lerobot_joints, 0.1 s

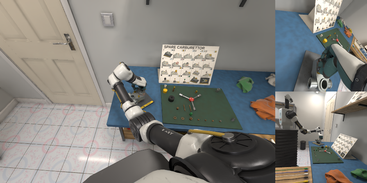R joints 38 -7 62 -42 -103 93, 539 -278 98, 0 1 -100, -12 -99 -1, 4, tips 17 34 106, 19 61 108, 6 43 74, -10 40 66, -22 39 59. Torso joints 395. Base. Head -26 49. Camera 70 -36 694, 58 -28 -76, -43 -90 1
{"j1.pos": 37.6, "j2.pos": -6.7, "j3.pos": 62.0, "j4.pos": -42.3, "j5.pos": -103.1, "j6.pos": 92.6, "grip.pos": 4, "thumb_x.pos": 17.3, "thumb_y.pos": 33.6, "thumb_z.pos": 106.3, "index_x.pos": 18.5, "index_y.pos": 61.3, "index_z.pos": 107.8, "middle_x.pos": 6.3, "middle_y.pos": 43.2, "middle_z.pos": 74.1, "ring_x.pos": -9.6, "ring_y.pos": 40.1, "ring_z.pos": 66.1, "little_x.pos": -21.6, "little_y.pos": 39.4, "little_z.pos": 59.4, "t1.pos": 394.9, "forward.pos": 0.0, "left.pos": 0.0, "turn_left.pos": 0.0, "pan.pos": -25.7, "tilt.pos": 48.8}

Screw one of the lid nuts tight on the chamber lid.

{"j1.pos": 28.2, "j2.pos": -5.9, "j3.pos": 78.2, "j4.pos": -39.2, "j5.pos": -89.7, "j6.pos": 62.9, "grip.pos": 0, "thumb_x.pos": 17.3, "thumb_y.pos": 37.6, "thumb_z.pos": 106.3, "index_x.pos": 18.5, "index_y.pos": 56.3, "index_z.pos": 107.8, "middle_x.pos": 6.2, "middle_y.pos": 43.3, "middle_z.pos": 74.3, "ring_x.pos": -9.6, "ring_y.pos": 40.2, "ring_z.pos": 66.2, "little_x.pos": -21.5, "little_y.pos": 39.4, "little_z.pos": 59.5, "t1.pos": 395.0, "forward.pos": 0.0, "left.pos": 0.0, "turn_left.pos": 0.0, "pan.pos": -25.6, "tilt.pos": 48.7}
